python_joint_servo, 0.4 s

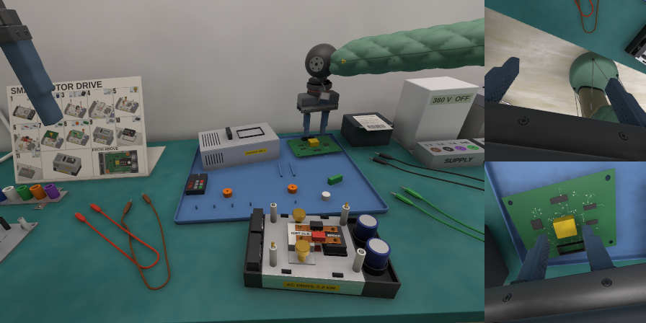R joints 110 24 -112 75 -69 82 48, 930 -87 915, 0 1 -100, 3 100 1, 42. L joints 3 123 22 116 130 -95 33, 531 445 1183, 0 0 -100, 0 -100 0, 110. Torso joints 475. Camera 278 228 1251, 84 -10 -53, -16 -98 -7
right.servo_j([1.917, 0.412, -1.950, 1.309, -1.202, 1.425, 0.843])
right.gripper.move(0.042)
left.servo_j([0.046, 2.142, 0.382, 2.019, 2.265, -1.653, 0.581])
left.gripper.move(0.110)
torso.move(0.475)

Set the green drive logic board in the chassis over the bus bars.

right.servo_j([1.895, 0.413, -1.956, 1.316, -1.219, 1.401, 0.849])
left.servo_j([0.045, 2.142, 0.382, 2.019, 2.265, -1.652, 0.581])
